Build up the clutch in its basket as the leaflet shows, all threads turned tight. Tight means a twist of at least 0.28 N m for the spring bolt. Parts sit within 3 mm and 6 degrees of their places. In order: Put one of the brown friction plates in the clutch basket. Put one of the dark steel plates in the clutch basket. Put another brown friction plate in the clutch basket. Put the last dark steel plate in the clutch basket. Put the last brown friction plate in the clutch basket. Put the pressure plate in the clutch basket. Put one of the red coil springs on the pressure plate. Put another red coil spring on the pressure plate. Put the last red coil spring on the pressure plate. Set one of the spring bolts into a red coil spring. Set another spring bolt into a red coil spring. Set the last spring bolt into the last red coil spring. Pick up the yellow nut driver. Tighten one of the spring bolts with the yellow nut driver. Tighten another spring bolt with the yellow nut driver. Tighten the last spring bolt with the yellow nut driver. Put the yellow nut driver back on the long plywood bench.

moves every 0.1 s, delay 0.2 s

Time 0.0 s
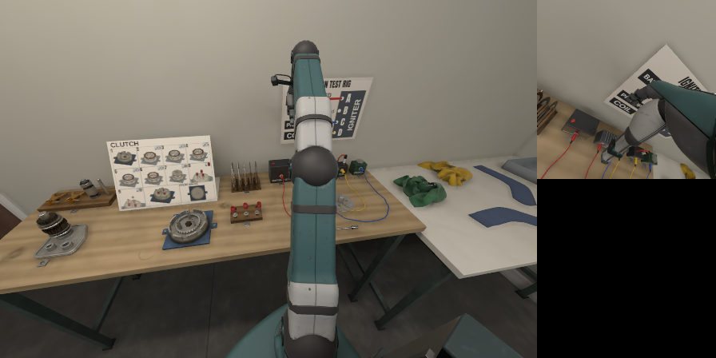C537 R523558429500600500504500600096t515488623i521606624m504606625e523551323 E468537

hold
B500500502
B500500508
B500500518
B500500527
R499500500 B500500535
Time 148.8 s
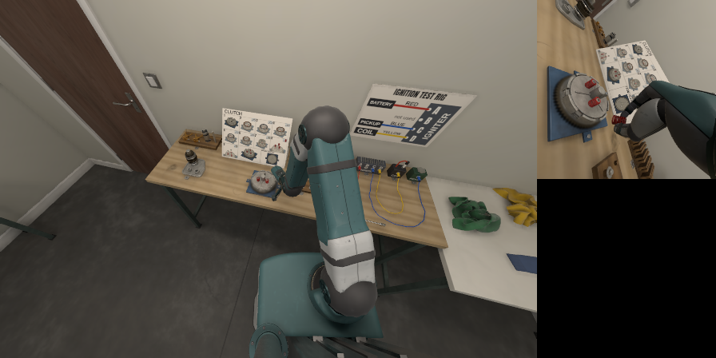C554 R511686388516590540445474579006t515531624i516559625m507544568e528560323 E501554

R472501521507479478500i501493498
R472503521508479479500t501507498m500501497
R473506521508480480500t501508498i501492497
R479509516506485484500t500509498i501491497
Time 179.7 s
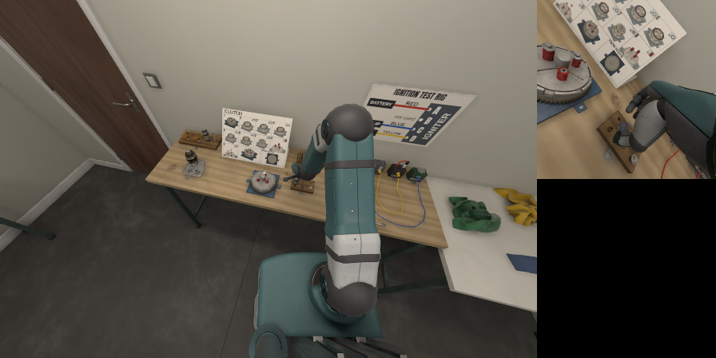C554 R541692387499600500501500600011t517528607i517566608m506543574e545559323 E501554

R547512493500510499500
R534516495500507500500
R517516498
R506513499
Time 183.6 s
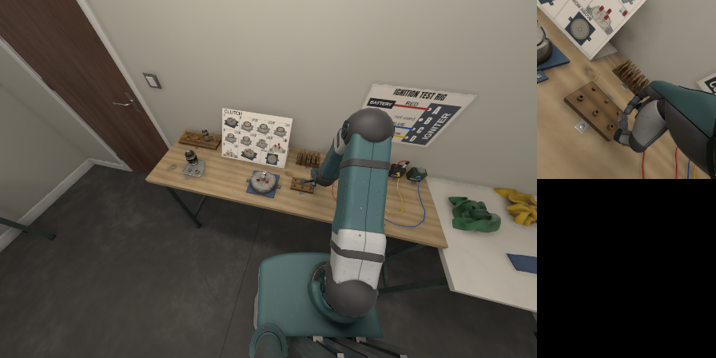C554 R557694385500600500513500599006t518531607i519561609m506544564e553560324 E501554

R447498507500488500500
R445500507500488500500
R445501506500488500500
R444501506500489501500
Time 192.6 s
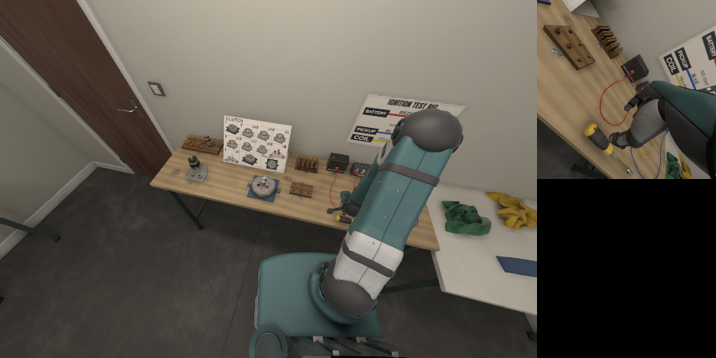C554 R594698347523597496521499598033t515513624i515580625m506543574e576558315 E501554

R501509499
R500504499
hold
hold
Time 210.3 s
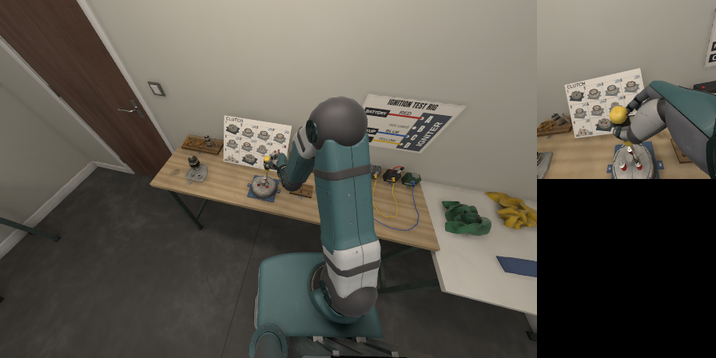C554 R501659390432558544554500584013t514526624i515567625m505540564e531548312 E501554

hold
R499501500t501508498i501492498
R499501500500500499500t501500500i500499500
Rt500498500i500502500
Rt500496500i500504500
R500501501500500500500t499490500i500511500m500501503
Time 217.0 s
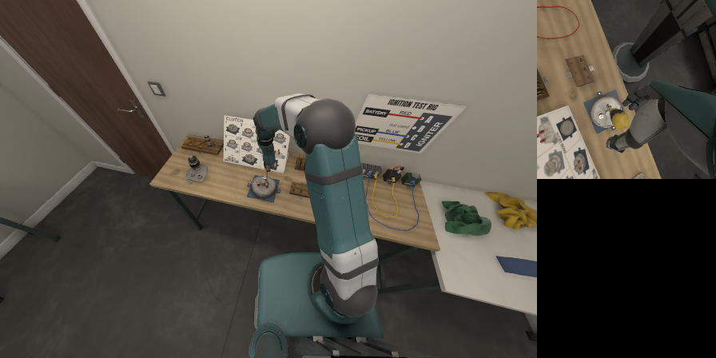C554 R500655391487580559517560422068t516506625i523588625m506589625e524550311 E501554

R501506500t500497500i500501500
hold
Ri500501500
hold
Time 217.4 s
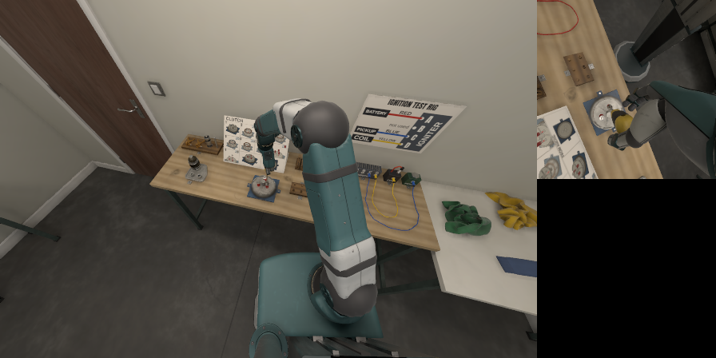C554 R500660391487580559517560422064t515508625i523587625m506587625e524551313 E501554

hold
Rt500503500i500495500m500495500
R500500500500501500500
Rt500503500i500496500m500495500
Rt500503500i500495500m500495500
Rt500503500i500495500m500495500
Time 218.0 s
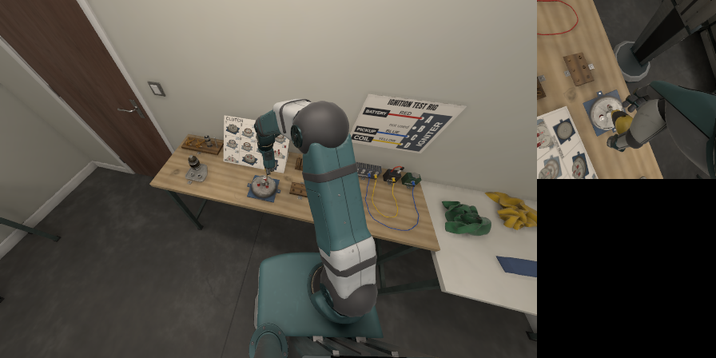C554 R500660391488580559516560422060t516509625i523583625m506583625e524551313 E501554

R500500500500501500500t500504500i500495500m500495500
Rt500504500i500495500m500495500
Rt499504500i500495500m500495500
Rt499504500i500495500m500495500
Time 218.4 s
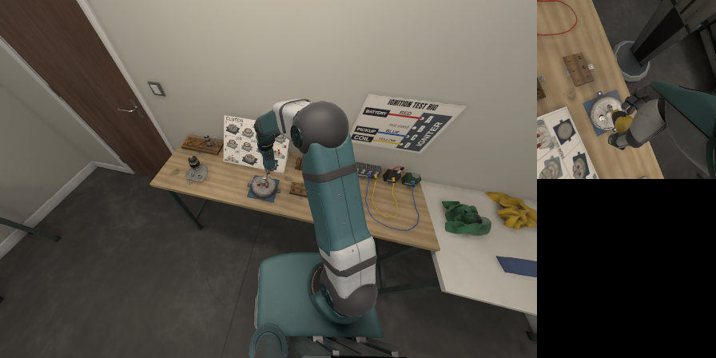C554 R500660391488580559516560422050t516512625i523577626m506577625e524551313 E501554

R500499500500501500500t500505500i500495500m500495500
Rt500500499i500495500m501500500
R500500500500502500500i500495500
R499501500500508500500t500502500i500499500m500498499
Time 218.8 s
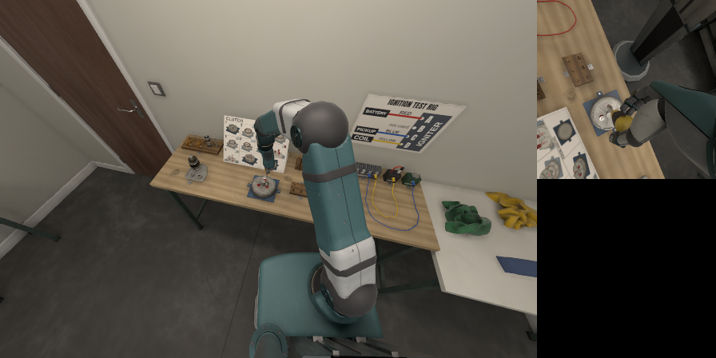C554 R500660391489580559515560422043t515515625i523571626m506574626e524551313 E501554

R498501500500516500500t500509499i500498499m500495498
R497500500500526500500t501515498i500496498m499493498
R496500500500534500500t501515498i499494498m500493498
R495500502501542500500m500491498
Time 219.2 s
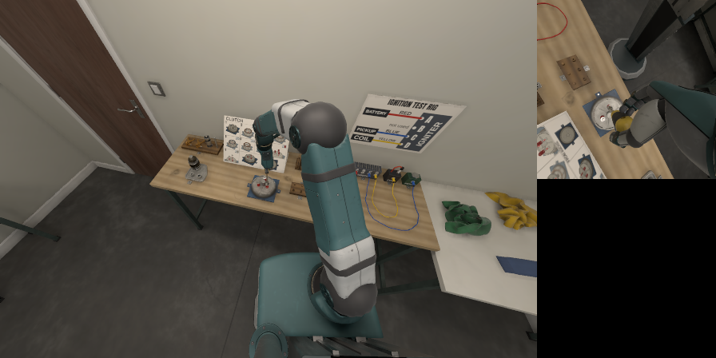C554 R499660391499580560501560420039t515517624i524568625m507573625e523552314 E501554

R495501503501548500500t501513498i499495499m500489497
R496501504501551500500
R497501505501552500500
R498500506501553500500
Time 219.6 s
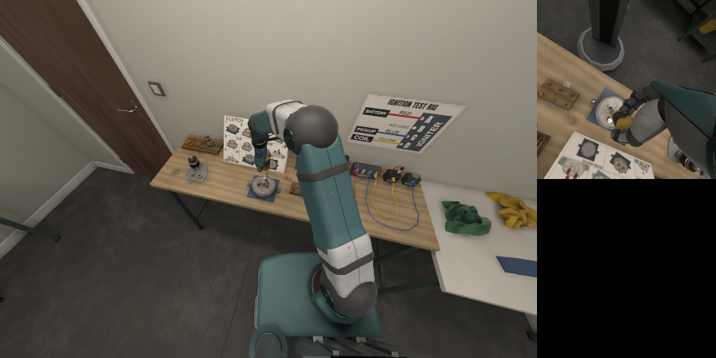C554 R499660391536580548453560435036t516520624i523567624m506574625e520556317 E501554

R499501507501554500500
R500501507501554500500
R501501506501555500500
R503501506500555500500
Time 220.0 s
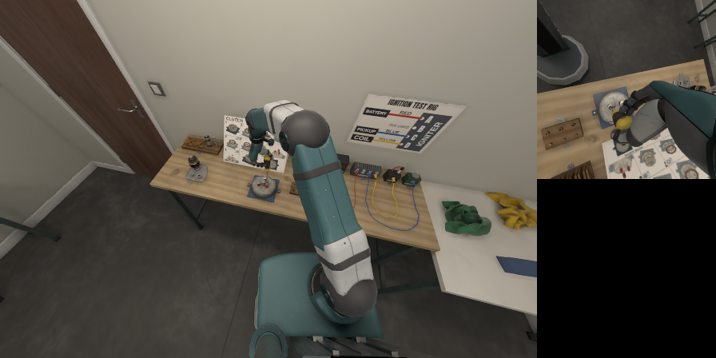C554 R498660392560580508421560489036t516519624i523567624m506574625e520562321 E501554

R505500506500556500500
R506501505500556500500
R507501503500556500500
R508500502499556500500
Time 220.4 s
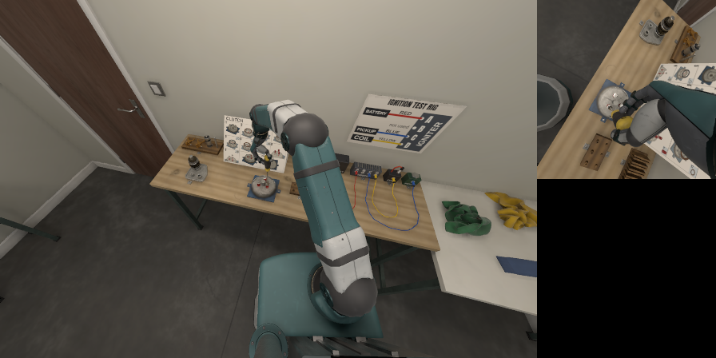C554 R498660392547580462438560551036t515520624i523567624m506574625e522564324 E501554

R508500501499556500500
R507501500499555500500
R506501498499554500500
R506500497499554500500
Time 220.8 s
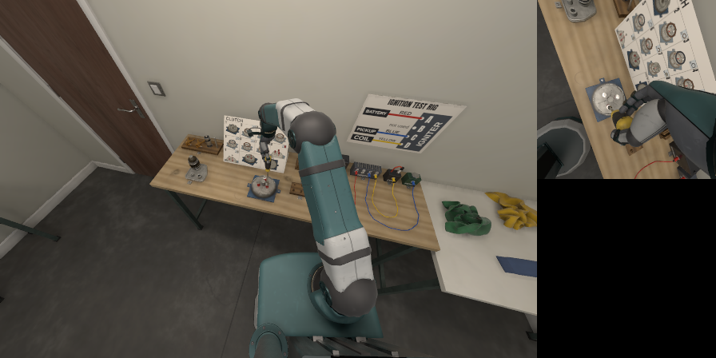C554 R499660393503580441496559580036t515520624i523566624m506574625e526562323 E501554

R506501496499554500500
R505501495499553500500
R503500495499553500500
R502500495499552500500
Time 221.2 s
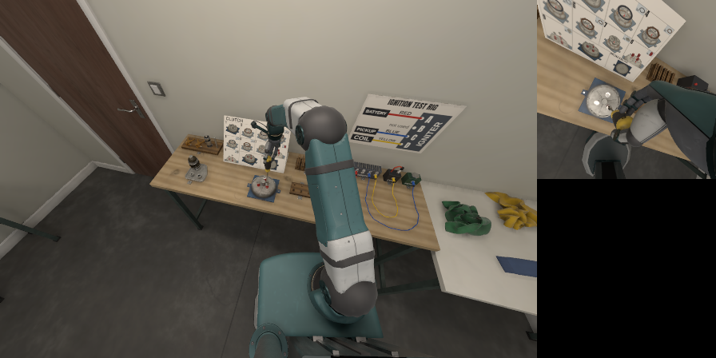C554 R500660392459580457554560559036t515520624i523566624m506574625e529557320 E501554

R501500494499551500500
R500500494499550500500
R498500495500549500500
R498500495500549500500
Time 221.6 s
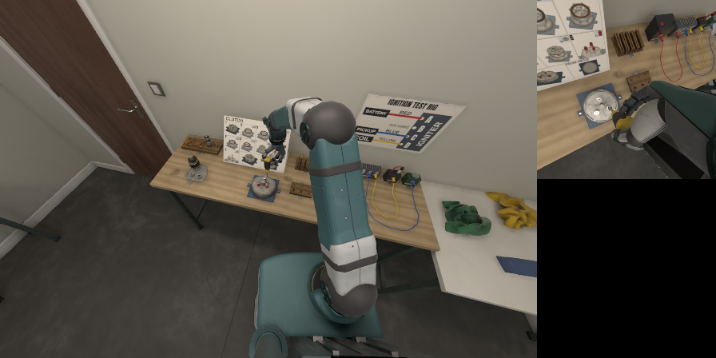C554 R501660391440580497580560504036t516520624i523567625m506574625e529552316 E501554

R497500495500548500500
R496501496500544500500
R497500498500538500500
R498500499500529500500
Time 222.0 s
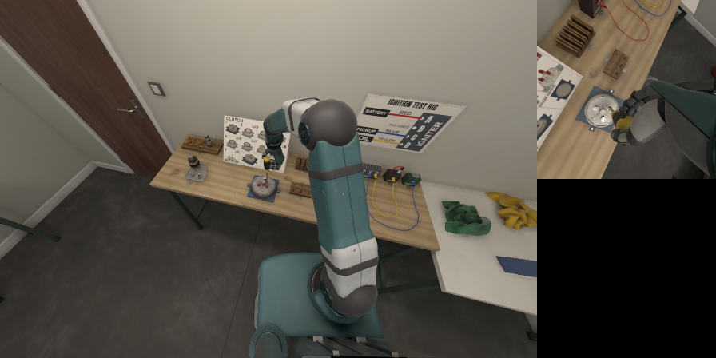C554 R500660391453580537563560450036t515520624i523566624m506574625e526551313 E501554

R498500500501521500500t500510499i500497500m499490498
R499500500501512500500t500507499i500498500m499491498
hold
hold
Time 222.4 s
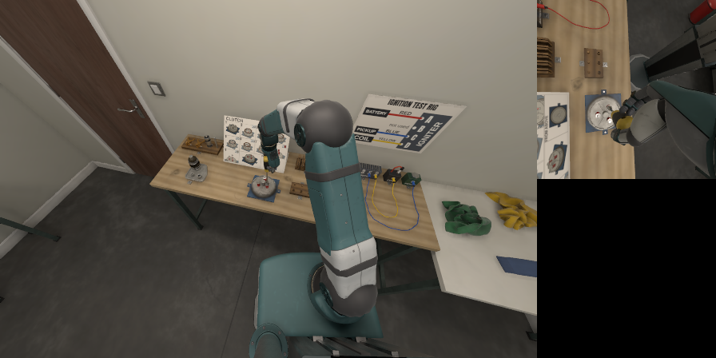C554 R500660391471580552539560430036t515520624i524566625m506574626e525551313 E501554

R500501501
Rm500492498
Rt500504500i500499500m500496499
Rt500501500i500501500m500500501
R500501500501499500500t500498500i500502500m500502500
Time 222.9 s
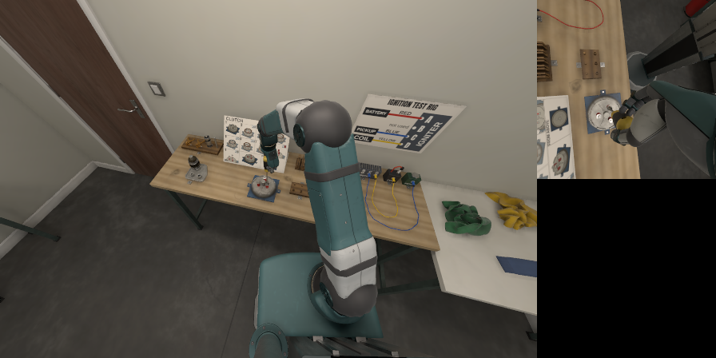C554 R500660391472580553538560429037t515518624i524566625m506574626e525551313 E501554

Rt500496500i500505500m500505500
Rt500490500i500516500m500511499
R500500501t500487500i500519501m500513500
R500499501500496500500t500492500i500514500m500508500
R501499501500488500500t500497500m501503500
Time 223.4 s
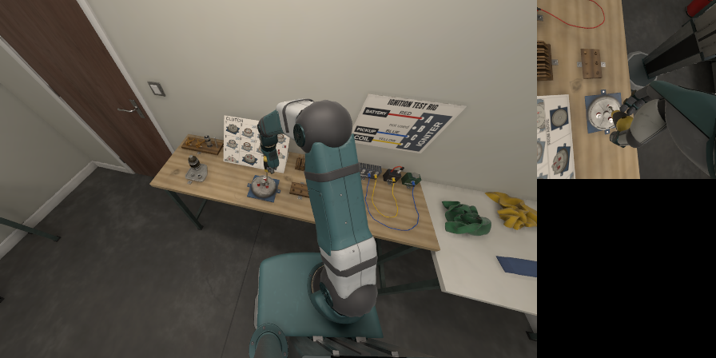C554 R500660391471580553538560430054t515511624i524578625m506582625e525551313 E501554

R502499501500479500500
R503499502500471500500
R503499503500463500500
R503500504500456500500
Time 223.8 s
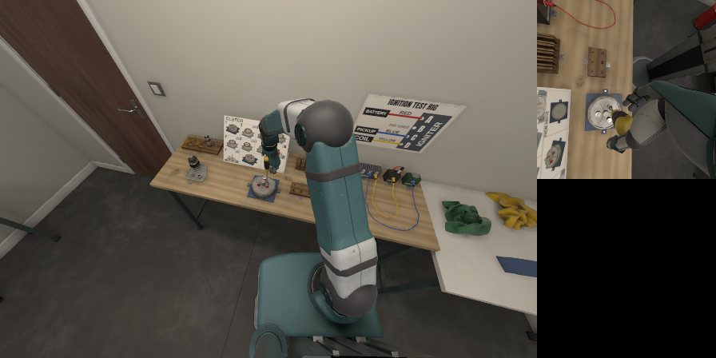C554 R500660391460580545553560440067t515506624i524587625m507587625e526551313 E501554

R503500505500452500500
R502500505500450500500
R500500506500450500500
R499500506500450500500
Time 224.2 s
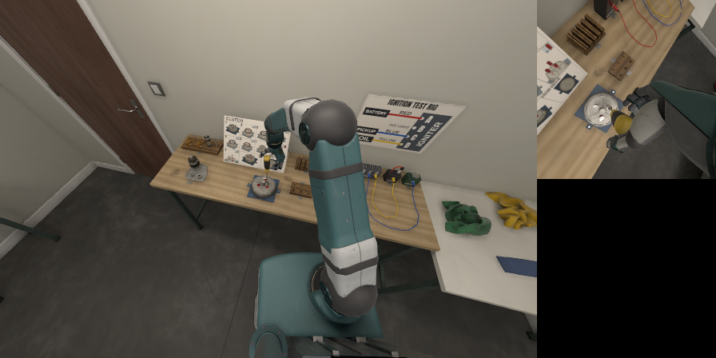C554 R500660391441580511579560486067t515506624i524587625m507587625e528552316 E501554

R498500505500449500500
R497500504501448500500
R496500504501447500500
R495500503500447500500
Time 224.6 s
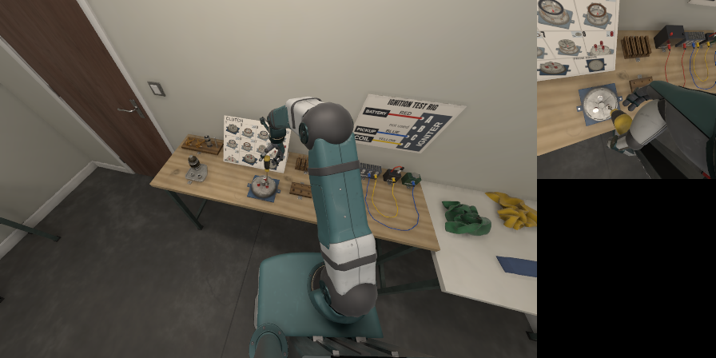C554 R500660392450580467567560544067t515506624i524587625m507587625e529557320 E501554

R494500503500446500500
R494500501500446500500
R494500500500445500500
R495500498500445500500
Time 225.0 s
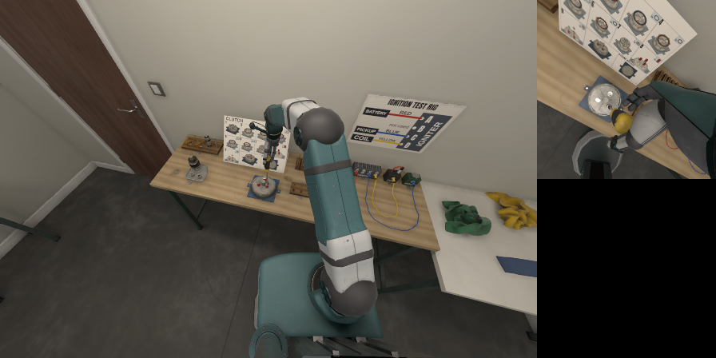C554 R499660392489580441515560579067t515506624i524587625m507587625e526562324 E501554

R495500498500444500500
R495500497500444500500
R496500495500444500500
R497500494500444500500
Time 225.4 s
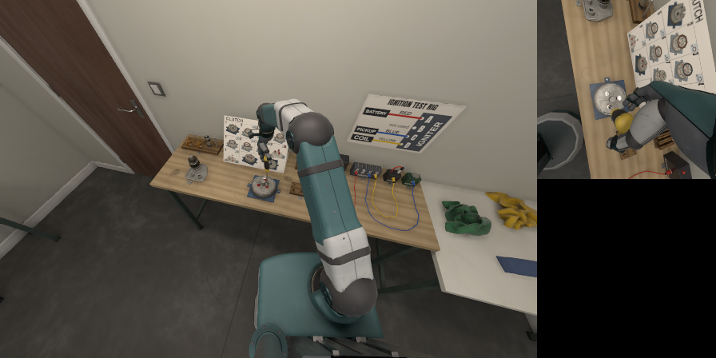C554 R499660392536580452452560564067t515506624i524587625m507587625e522564324 E501554

R498499494500445500500
R499499494500445500500
R501500494500445500500
R502500494500446500500
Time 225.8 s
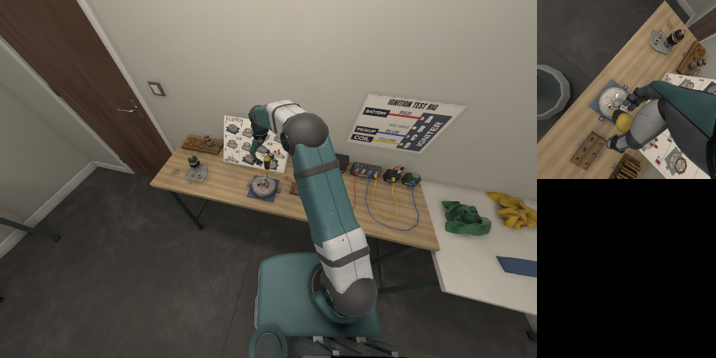C554 R498660392560580494420560508067t515506624i524587625m507587625e520561321 E501554

R503500494500447500500
R504500495500447500500
R505500497500448500500
R505500498499449500500
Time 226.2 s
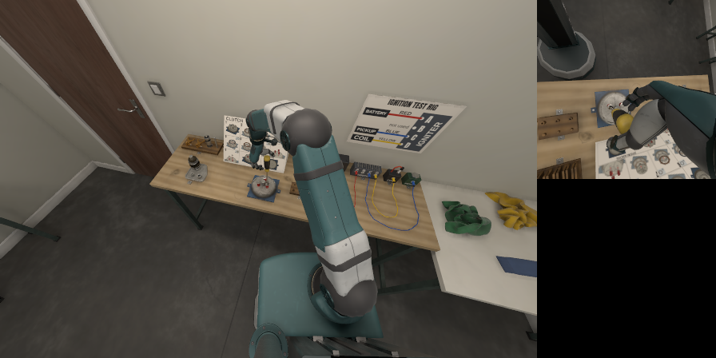C554 R499660391546580540439560448067t515506624i524587625m507587625e520556316 E501554

R505500498499452500500
R505500499500457500500
R504500500500465500500
R503499500500474500500
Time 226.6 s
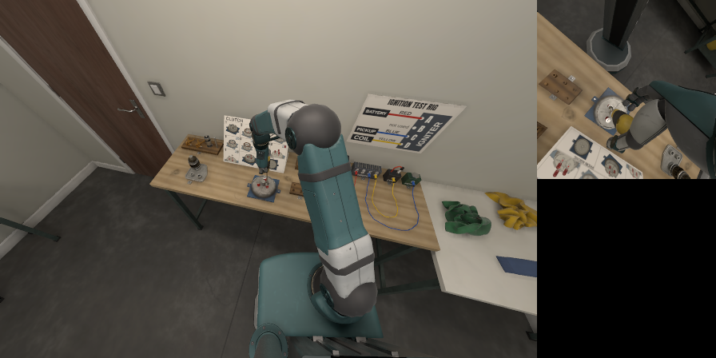C554 R499660391508580560490560421067t515506624i524587625m507587625e523552313 E501554

R502499500500484500500
hold
hold
R500501500500500500500
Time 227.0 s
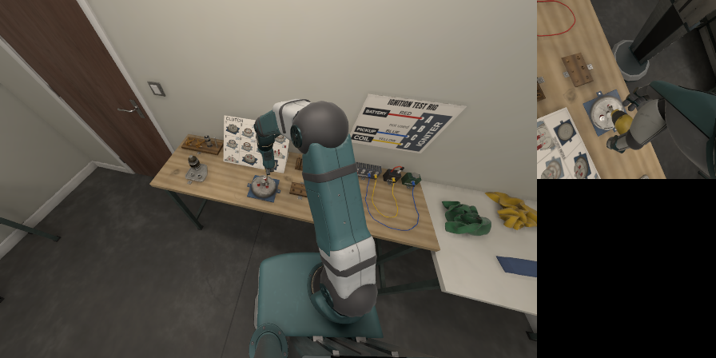C554 R500660391487580559517560422067t515506624i524587625m507587625e524551313 E501554

hold
R500500500
Rt500506500i500494500m500495500
hold
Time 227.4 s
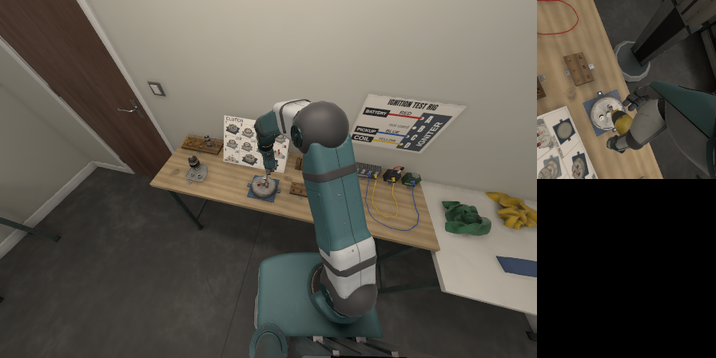C554 R500660391487580559517560422067t515506624i524587625m507587625e524551313 E501554

R500500500500501500500t500505500i500494500m500495500
Rt500504500i500495500m500495500
Rt500504500i500495500m500495500
R500500500500501500500t500504500i500495500m500495500
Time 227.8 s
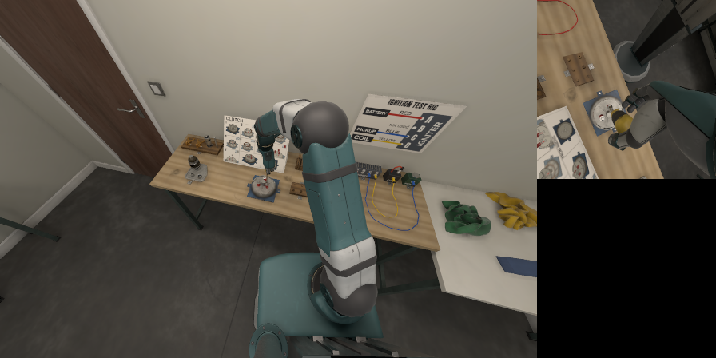C554 R500660391488580559516560422054t515512624i524580625m507581626e524551313 E501554

Rt500504500i500495500m500495500
Rt500504500i500495500m500495500
Rt500504500i500495500m500494500
R500500500500501500500t500504500i500496500m500494500
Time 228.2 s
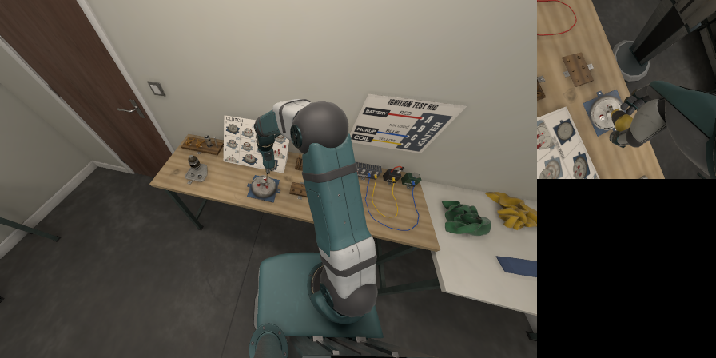C554 R500660391488580559516560422043t515517624i524574625m507574626e524551313 E501554

Rt500499500i500495500m500499500
Ri500495500
R500500500500505500500t500504500i500499500m500497499
R499500500500512500500t500512498i499498499m500494498
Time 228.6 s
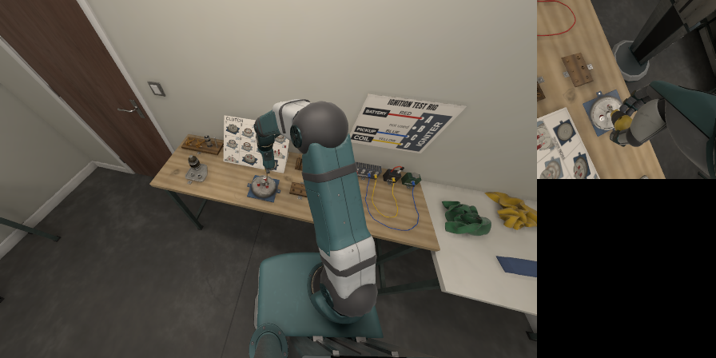C554 R500660391489580559515560422040t515516625i524569626m507572626e524551313 E501554

R497500500500521500500
R496500501500530500500t501511498i499496499m499493498
R496501501501538500500t501511499i499495499m499491498
R495501502501545500500t501512498i499494499m500490497
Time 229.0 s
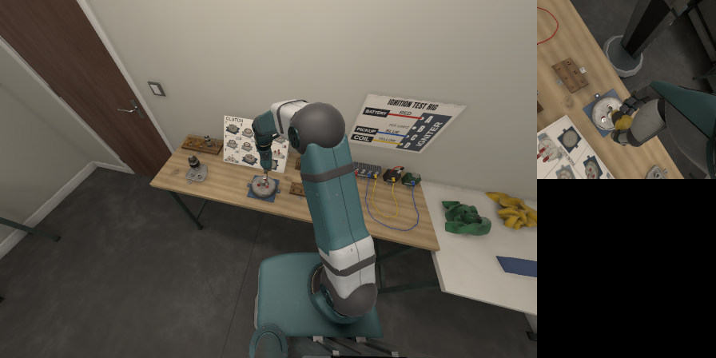C554 R499660391507580559491560420037t515520624i524570625m506573626e522553314 E501554

R495501503501550500500t501514498m500490497
R496501505501552500500t502515497i499494499m500489497
R497500506501553500500
R498500506501553500500
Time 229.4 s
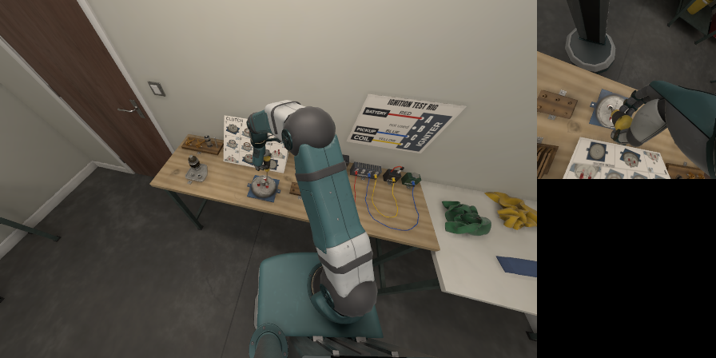C554 R499660391545580540441560446037t515519624i523569625m506573625e520557317 E501554

R500501507501553500500
R501501507501554500500
R503501506500555500500
R504501506500556500500
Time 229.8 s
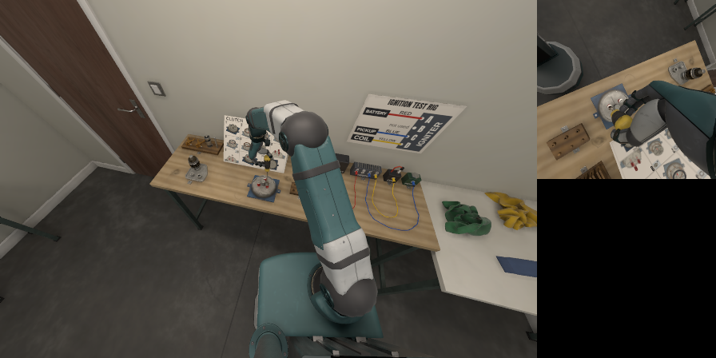C554 R498660392560580497420560505036t516520624i523569625m506573626e520562322 E501554

R506501505500556500500
R507501504500556500500
R507501503499556500500
R507501501499556500500
